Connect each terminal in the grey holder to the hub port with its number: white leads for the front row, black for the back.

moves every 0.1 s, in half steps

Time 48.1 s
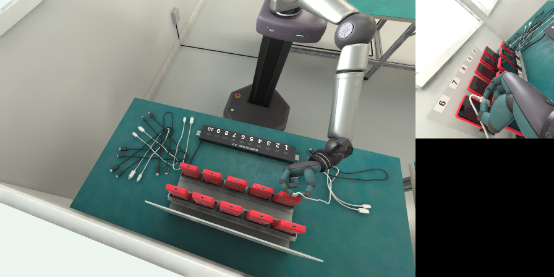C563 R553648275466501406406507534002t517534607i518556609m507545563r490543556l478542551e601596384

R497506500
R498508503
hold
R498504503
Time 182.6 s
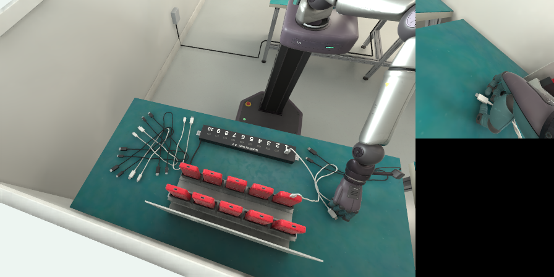C563 R608689273499600491471491405009t517530606i518565608m506543574r490540566l479539559e627578366

R499506502t501504501i501495500
hold
Rt501504501i500495500
Ri500495500
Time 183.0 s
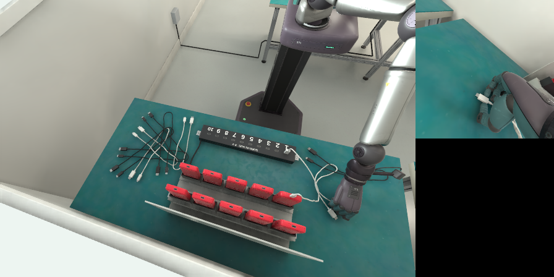C563 R608689273499600491470491405005t516531606i518560608m507543574r490540566l479539559e627578367

Ri500495500
Rt501503501i501495500
Rt501500500i500499499
Rt502503499i501498498m500500498r500501498l500500498
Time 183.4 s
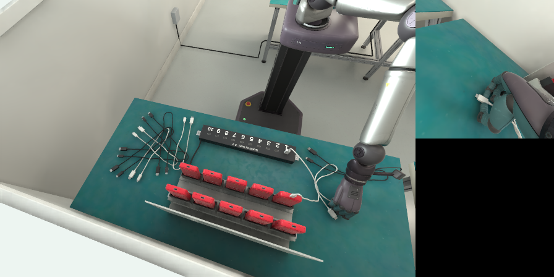C563 R608689273499600491470491405003t517532606i518557608m507543574r490540566l479539559e627578367

Rm500500497r500500497
Rt501503499i501496498m500500497r500500497l501500497
Rm500500497r500500497
Rt500501500m500500497r500500497l501501498
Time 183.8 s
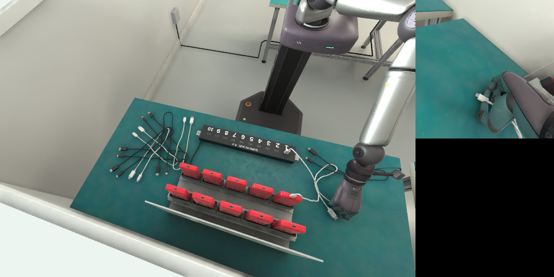C563 R608689273499600491470491405001t517534605i519557608m507544570r490540562l479540556e627579366

Rm500500497r500500497l500500498
hold
Rm500500497r500501498l500500498
R498502503
R498492503
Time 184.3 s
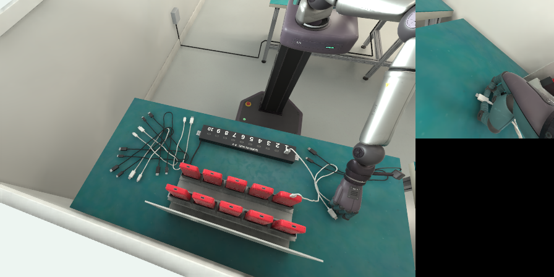C563 R608689273499600491470491405001t517534605i519557608m507544566r490541559l479540553e627579366

R498482503m500501499r499501499l500501499
R498472503
R498464503
R498460503
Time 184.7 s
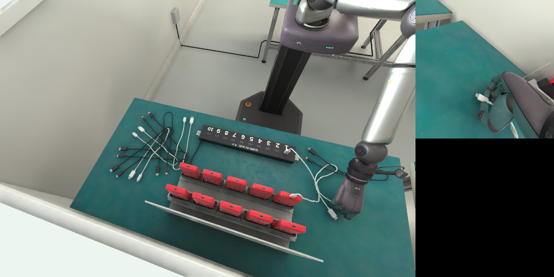C563 R608686273499600491470491405002t517534606i519557608m507545565r490542558l478541552e627576367

R499460502
R499468502
hold
hold
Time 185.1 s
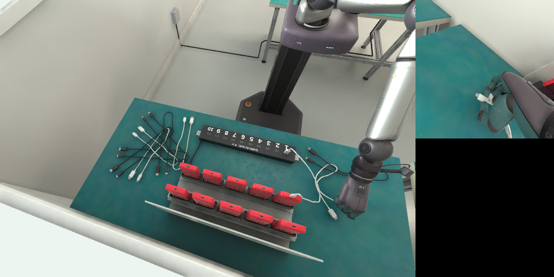C563 R608682273499600491470491405002t517534606i519557608m507545565r490542558l478541552e627572368

hold
hold
R498472516502492507500t500503499i500494497r500501499
R499446529504484515500t501506497i501491495
R497428538507474525500t501508496i502490494m500500499
